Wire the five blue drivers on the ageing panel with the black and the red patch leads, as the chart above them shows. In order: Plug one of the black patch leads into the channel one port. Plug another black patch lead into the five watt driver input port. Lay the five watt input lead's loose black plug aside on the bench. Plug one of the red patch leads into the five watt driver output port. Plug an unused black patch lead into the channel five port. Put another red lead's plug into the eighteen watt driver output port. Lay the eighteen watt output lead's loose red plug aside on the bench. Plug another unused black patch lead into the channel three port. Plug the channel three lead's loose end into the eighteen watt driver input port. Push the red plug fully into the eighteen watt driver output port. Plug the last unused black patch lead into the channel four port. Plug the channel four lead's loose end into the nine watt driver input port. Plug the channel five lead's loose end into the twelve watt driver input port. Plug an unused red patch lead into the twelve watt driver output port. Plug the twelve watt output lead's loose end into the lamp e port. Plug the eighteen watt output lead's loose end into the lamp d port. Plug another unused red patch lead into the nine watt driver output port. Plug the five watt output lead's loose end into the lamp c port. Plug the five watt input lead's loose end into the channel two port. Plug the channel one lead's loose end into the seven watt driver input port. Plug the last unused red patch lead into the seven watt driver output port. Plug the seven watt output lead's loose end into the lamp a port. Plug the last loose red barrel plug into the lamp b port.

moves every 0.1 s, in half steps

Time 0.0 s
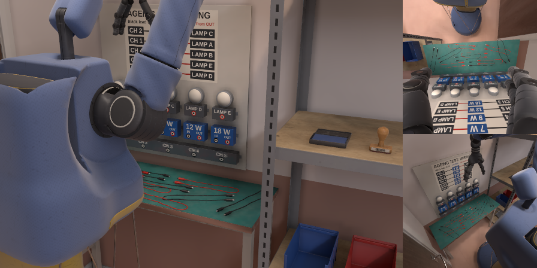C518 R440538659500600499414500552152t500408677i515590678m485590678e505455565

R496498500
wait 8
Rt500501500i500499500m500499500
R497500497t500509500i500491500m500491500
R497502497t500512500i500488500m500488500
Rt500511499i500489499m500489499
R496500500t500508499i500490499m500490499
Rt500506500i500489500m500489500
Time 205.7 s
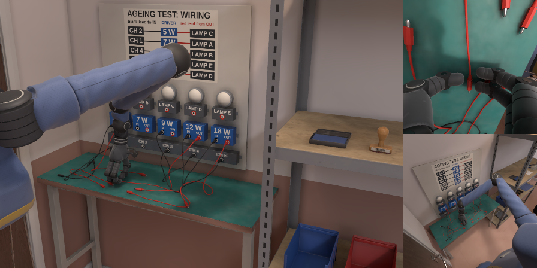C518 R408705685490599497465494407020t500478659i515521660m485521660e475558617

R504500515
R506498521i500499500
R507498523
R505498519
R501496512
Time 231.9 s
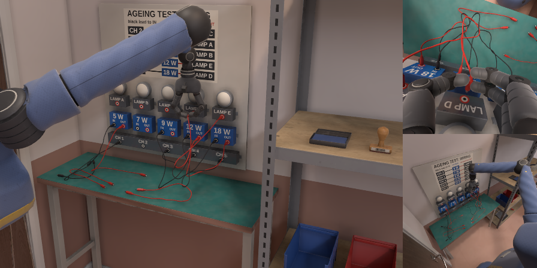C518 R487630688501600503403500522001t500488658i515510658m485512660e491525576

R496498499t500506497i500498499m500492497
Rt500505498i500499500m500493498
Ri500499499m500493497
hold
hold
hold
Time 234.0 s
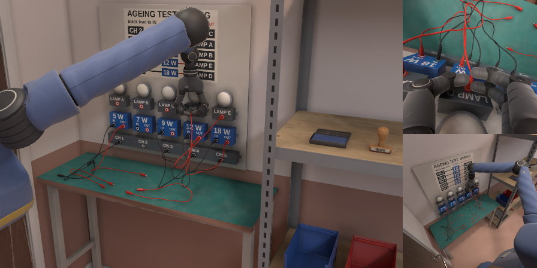C518 R490631694502600507403500523001t500488659i515511659m485512661e490527579

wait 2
R499496502t500506495i500497498m500493495
R498496501t500496498i500505500m500503498
Rt500489500i500511501m500510499
R498494501t500488502i500512501m500511500
Rt500492501
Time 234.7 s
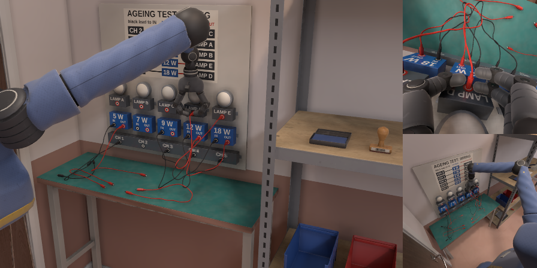C518 R490631695502600507403500523014t500481658i515518659m485517660e490527579

R495490495i500503500m500503500
R492480488
R487470477
R476474453e512490461
R463486429e521494442
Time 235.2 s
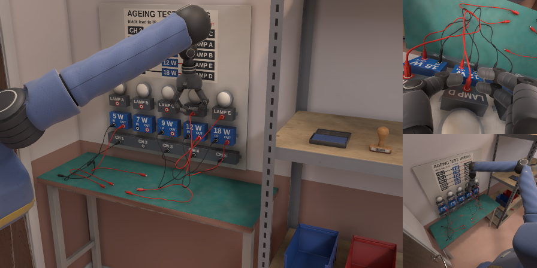C518 R488626689502600507403500523025t500476658i515523660m485523660e492524573

R449498410500494500500e530504429
R442514404498484501500e530512431
R433542426496464501500e523520458
R425570455496442501500e513524494
R421590479496428501500
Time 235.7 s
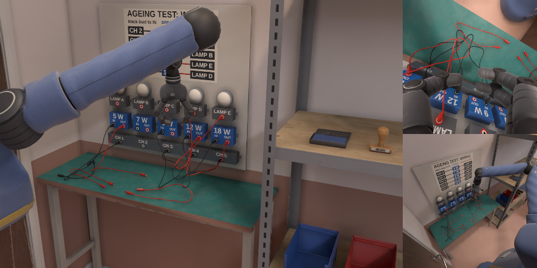C518 R471635669501600507400501496024t500476658i515523660m485523660e498526559

R418600490496418501500
R419600492496416501500e500534544
R421600491499416502500e497532547
R418602490501414504500e495534549
R421600491503414503500
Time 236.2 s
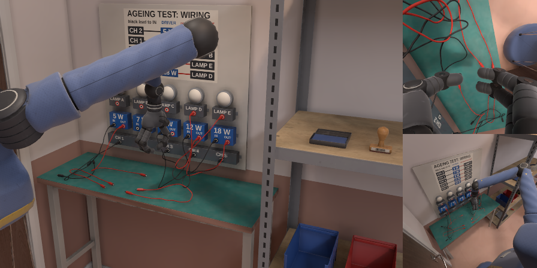C518 R451661666496600503428500431024t500476658i515523660m485523660e496534572

R423596493503418503500
R429592491503424503500
R446568493503442503500e500550535
R465542495503464503500e507550517
R485516498502484501500e511538501
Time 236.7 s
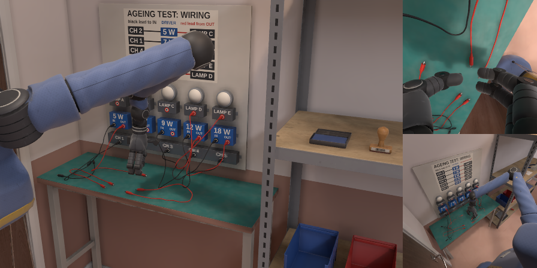C518 R433685664492600501489500401024t500476658i515523660m485523660e495546585

R493502498e509522495
Re502508499
hold
R498500501t500502500i500498500m500498500
R504510499t500504500i500499500m500499500
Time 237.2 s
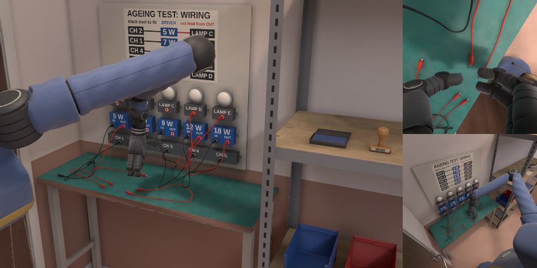C518 R432686664492600501491500400024t500476658i515523660m485522660e495548585

R509522495t500502500i500498500m500498500
R517544493501498502500t500502499
R521560492t500504498i500497499m500497499e520568490
R519560493t500499500i500499500m500499500e520574490
R515554494500500500500e512552497
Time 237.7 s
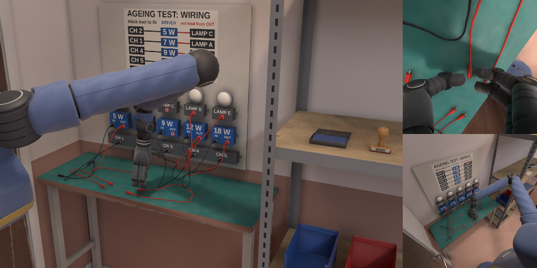C518 R437699663491600501492500400017t500480657i515520659m485520659e499560583

R505538496i500501501m500501501
R498524499t500499501
R496514499
R498510499
R498506501
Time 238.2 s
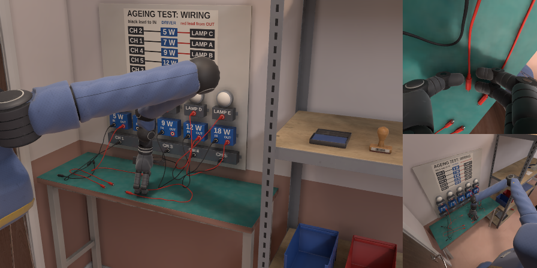C518 R438706663491600501492500400020t500478658i515520658m485520660e499564584

Rt500504501i500497502m500496500
Rt500505501m500495500
Rm500495500
Rt500503501i500497502m500495500
Rt500503501i500497502m500495500
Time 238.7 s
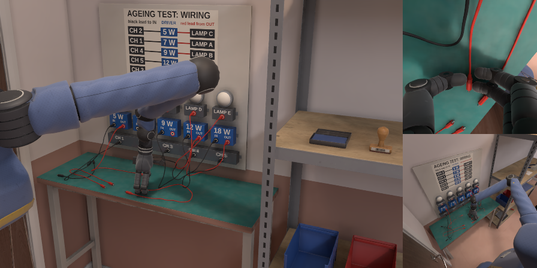C518 R438706663491600501492500400010t500483658i515517658m485515660e499564585

Ri500497502m500495500
Rt500498500i500497501m500500499
Ri500497501
Ri500497501
Ri500497502
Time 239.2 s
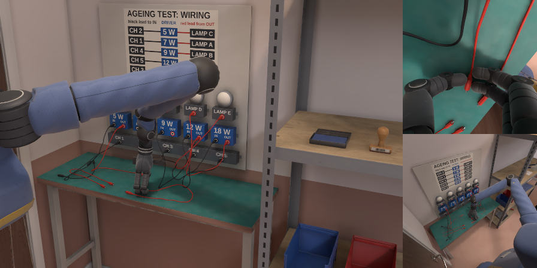C518 R438706662491600501492500400008t500483658i515513658m485513660e499564585

hold
Ri500497502
hold
Rt500502500i500501501m500499500
Rt500506498i500498500m500495498
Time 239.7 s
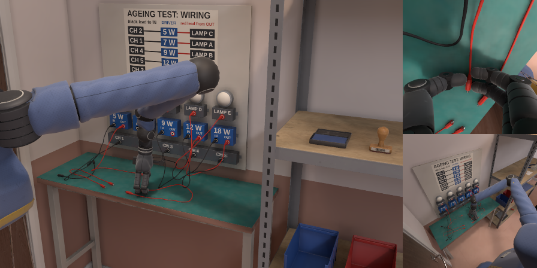C518 R438706662491600500492500400007t500483658i515510658m485514660e499564585

Rt500510495i500495498m500492496
R498502501t500511495i500493498m500491496
R498492501i500493498
R498480501i500493498m500491496
R498460499
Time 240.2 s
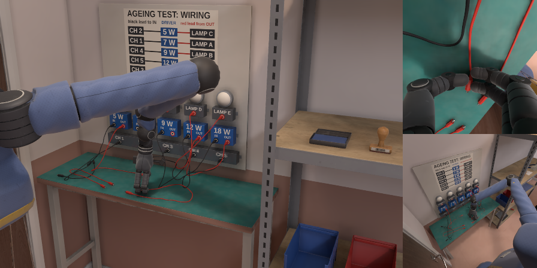C518 R438705663491600501492500400002t500487657i515510658m485512659e499563584

R498446499t500507497i500495498m500493497
R497452497
R496468499t500508496i500493498m500492497
R498486501t500507496i500494498m500493497e498490501
R498494501
